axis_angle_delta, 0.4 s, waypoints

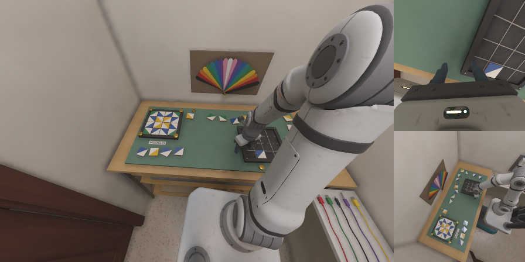R 385 -14 73, 0 -1 -100, 52 -85 1, 58. Base. Camera -2 163 672, 61 10 -78, 16 -99 0

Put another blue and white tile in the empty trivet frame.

position: -1.6 14.8 0.0; rotation: 0.02 0.00 1.00 25.7
base: 0.0 0.0 0.0
